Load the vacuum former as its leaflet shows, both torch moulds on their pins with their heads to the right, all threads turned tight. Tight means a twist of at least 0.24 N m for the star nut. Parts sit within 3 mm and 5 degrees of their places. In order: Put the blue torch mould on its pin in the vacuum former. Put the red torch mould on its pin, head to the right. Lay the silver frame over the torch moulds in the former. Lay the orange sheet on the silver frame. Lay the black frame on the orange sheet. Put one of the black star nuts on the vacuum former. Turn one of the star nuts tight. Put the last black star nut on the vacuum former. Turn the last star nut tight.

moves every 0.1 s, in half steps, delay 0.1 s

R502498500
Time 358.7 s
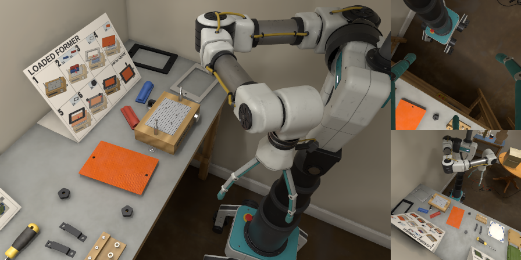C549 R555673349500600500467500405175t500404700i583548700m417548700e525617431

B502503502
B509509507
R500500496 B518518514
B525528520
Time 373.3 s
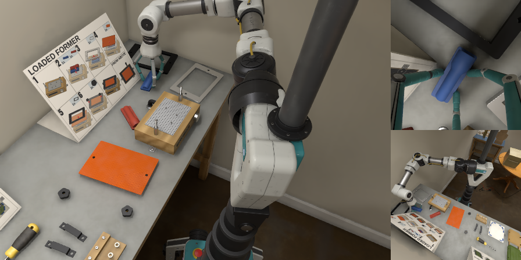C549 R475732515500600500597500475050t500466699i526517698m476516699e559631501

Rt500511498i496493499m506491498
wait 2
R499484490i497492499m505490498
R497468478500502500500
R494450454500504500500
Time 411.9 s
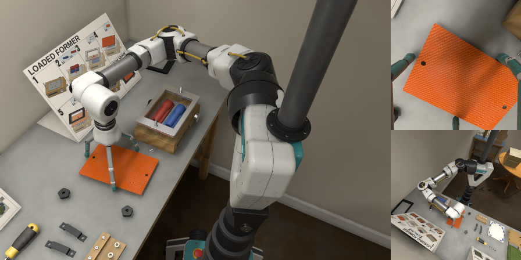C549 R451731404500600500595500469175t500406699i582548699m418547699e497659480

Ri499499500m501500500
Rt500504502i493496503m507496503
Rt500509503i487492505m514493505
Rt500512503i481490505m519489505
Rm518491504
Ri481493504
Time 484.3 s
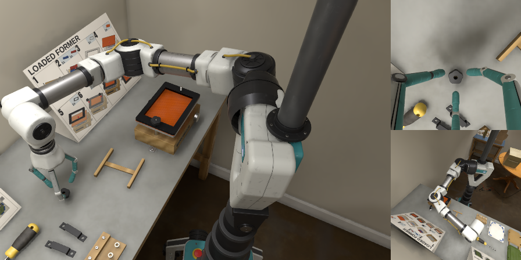C549 R418723376500600500599500484051t500468699i528515700m472516699e468653449

R504508494
R504518492
R504528492
R502532494
R502530496
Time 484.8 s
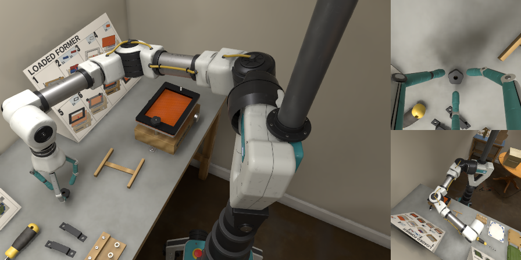C549 R418726375500600500599500484051t500468699i528515700m472516699e469654448

R502524498
R502514498
hold
hold
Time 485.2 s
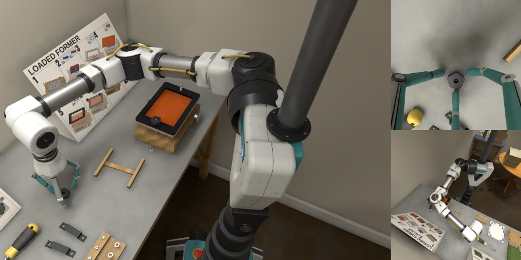C549 R418730375500600500599500484051t500468699i528515700m472516699e469657448

hold
hold
Rt500504500i495498500m504498500
hold
Rt500504500i495498500m504498500
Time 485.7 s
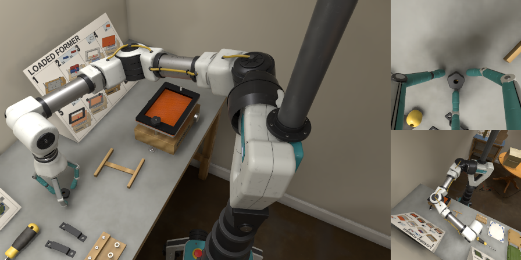C549 R418731375500600500599500484047t500470699i526514700m474515699e469657448

Rt500504500i495498500m504498500
Rt500504500i495497500m504498500
Rt500504500i495497500m504498500
Rt500504500i495497500m504498500
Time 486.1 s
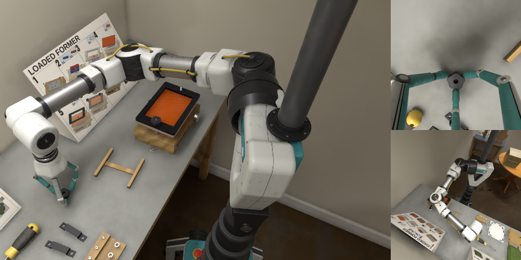C549 R418731375500600500599500484035t500475699i520511700m479512699e469657448

Rt500504500i495497500m504498500
Rt500501500i497498499m502499499
Rt500505499i492495497m507496498
Rt500509497i487492495m512493496
Rt500511496i486492494m514492495
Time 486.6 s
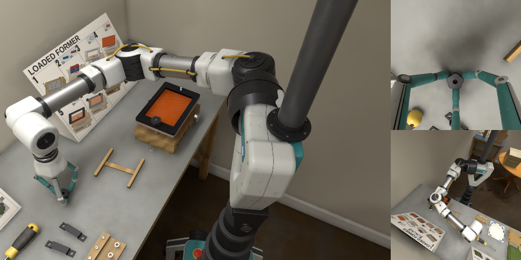C549 R418731375500600500599500484032t500477700i518510700m480511699e469657448

Ri486492495
hold
hold
R513480511500488500500
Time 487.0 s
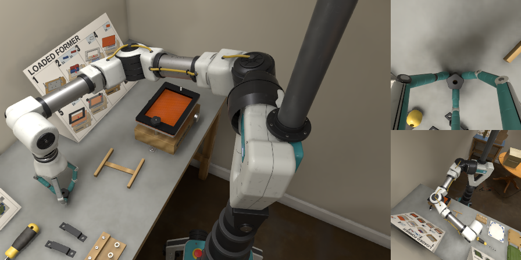C549 R418731375500600500599500484030t500478698i517510699m481511699e469657448

R528462529500474500500
R549444555498450500500
R570434580500428500500
R585430600500412500500
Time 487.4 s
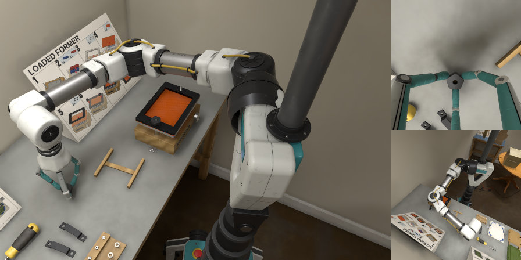C549 R423725380500600500600500502030t500478698i517510699m481511699e474653458

R596430609500402498500
R600432613500398498500
R600434615502396498500
R602436615502396498500
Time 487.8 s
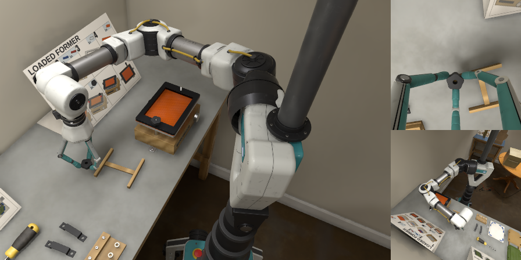C549 R436715396499600499588501548030t500478698i517510699m481511699e484647472

R602438617502396498500
R602440617500396498500
R604442619500394498500
R604444617500394498500
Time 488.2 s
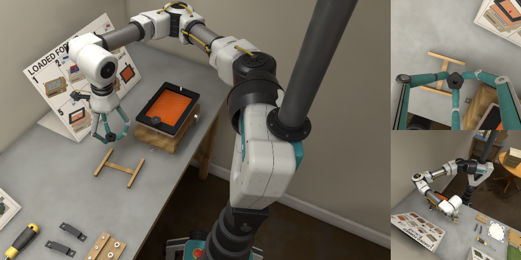C549 R453705417499600500545501589030t500478698i517510699m481511699e504640489

R604446617502394498500
R604448619502396498500
R604450619502396498500
R607454620502396498500
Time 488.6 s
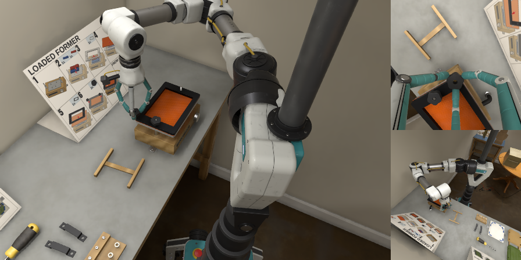C549 R470696437500600500486500599030t500478698i517510699m481511699e532634500

R607458620502394500500
R607464620500394500500e699468481
R607472620500396500500
R600490615500400498500
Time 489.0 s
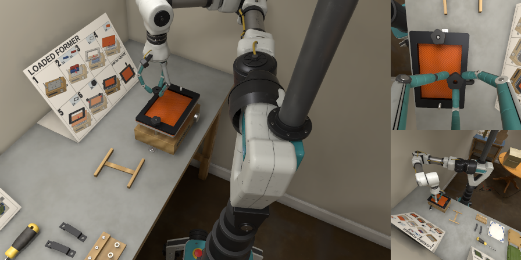C549 R487689458500600500433499574030t500478698i517510699m481511699e564627501

R592510603502410498500
R568528574502430498500
R543536546502452500500
R521530521502472500500
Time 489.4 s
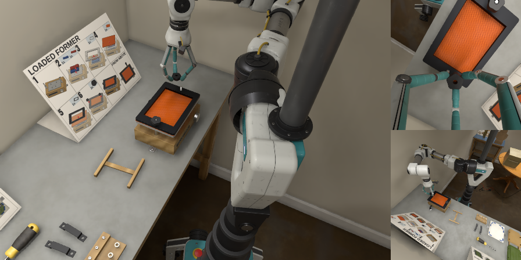C549 R503691476500600500404500528030t500478698i517510699m481511699e591623493

R508516508
hold
hold
hold
